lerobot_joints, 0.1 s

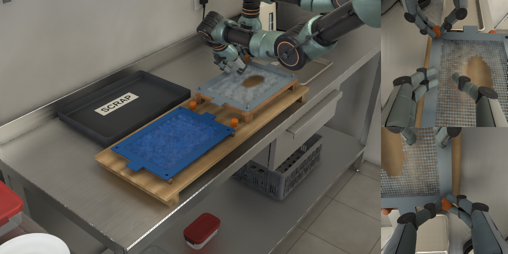R joints 48 -11 41 -7 -90 8, 634 -126 1013, 0 0 -100, 100 0 0, 8, tips 0 -12 144, 12 12 146, -12 14 146. L joints 40 -12 47 26 -81 4, 612 -12 1011, 4 -58 -82, -100 -1 -4, 26, tips 0 23 145, 12 -22 147, -12 -18 146. Torso joints 918. Base. Camera -194 1153 1715, 54 -63 -55, -76 -65 -1
{"right_j1.pos": 47.8, "right_j2.pos": -11.0, "right_j3.pos": 41.2, "right_j4.pos": -7.3, "right_j5.pos": -89.6, "right_j6.pos": 8.0, "right_grip.pos": 7, "right_thumb_x.pos": 0.0, "right_thumb_y.pos": -12.3, "right_thumb_z.pos": 143.5, "right_index_x.pos": 11.5, "right_index_y.pos": 11.8, "right_index_z.pos": 145.8, "right_middle_x.pos": -11.5, "right_middle_y.pos": 14.2, "right_middle_z.pos": 145.8, "left_j1.pos": 39.9, "left_j2.pos": -12.1, "left_j3.pos": 46.7, "left_j4.pos": 25.5, "left_j5.pos": -80.8, "left_j6.pos": 4.4, "left_grip.pos": 21, "left_thumb_x.pos": 0.0, "left_thumb_y.pos": 23.3, "left_thumb_z.pos": 145.2, "left_index_x.pos": 11.5, "left_index_y.pos": -22.2, "left_index_z.pos": 146.6, "left_middle_x.pos": -11.5, "left_middle_y.pos": -17.9, "left_middle_z.pos": 145.5, "t1.pos": 918.0, "forward.pos": 0.0, "left.pos": 0.0, "turn_left.pos": 0.0}

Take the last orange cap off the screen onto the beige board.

{"right_j1.pos": 48.5, "right_j2.pos": -10.9, "right_j3.pos": 41.0, "right_j4.pos": -7.1, "right_j5.pos": -90.3, "right_j6.pos": 7.9, "right_grip.pos": 0, "right_thumb_x.pos": 0.0, "right_thumb_y.pos": 24.6, "right_thumb_z.pos": 115.9, "right_index_x.pos": 11.5, "right_index_y.pos": -21.0, "right_index_z.pos": 126.9, "right_middle_x.pos": -11.5, "right_middle_y.pos": -18.8, "right_middle_z.pos": 126.5, "left_j1.pos": 41.3, "left_j2.pos": -11.8, "left_j3.pos": 41.1, "left_j4.pos": 26.1, "left_j5.pos": -79.0, "left_j6.pos": 3.6, "left_grip.pos": 30, "left_thumb_x.pos": 0.0, "left_thumb_y.pos": 23.4, "left_thumb_z.pos": 145.2, "left_index_x.pos": 11.5, "left_index_y.pos": -22.1, "left_index_z.pos": 146.7, "left_middle_x.pos": -11.5, "left_middle_y.pos": -41.9, "left_middle_z.pos": 151.5, "t1.pos": 916.9, "forward.pos": 0.0, "left.pos": 0.0, "turn_left.pos": 0.0}
